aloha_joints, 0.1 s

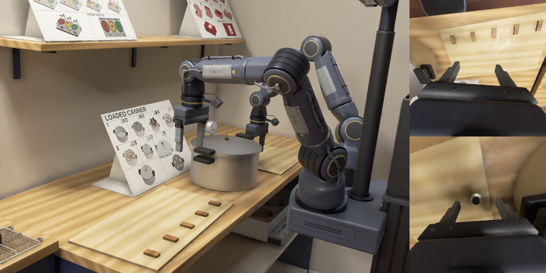R joints -19 34 -32 103 -3 44 3, 456 -261 72, -1 0 -100, 16 99 0, 84. L joints 59 22 66 93 -41 83 3, 431 342 233, 1 0 -100, 17 99 0, 84. Torso joints 538. Base. Camera -241 1505 613, 46 -85 -25, -87 -49 7
[1.028, 0.389, 1.158, 1.615, -0.709, 1.440, 0.056, 0.76, -0.327, 0.602, -0.562, 1.803, -0.058, 0.765, 0.055, 0.76, 0.538, 0.000, 0.000, 0.000]

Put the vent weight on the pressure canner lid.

[1.027, 0.390, 1.157, 1.614, -0.710, 1.441, 0.055, 0.76, -0.322, 0.603, -0.558, 1.800, -0.057, 0.768, 0.049, 0.76, 0.538, 0.000, 0.000, 0.000]
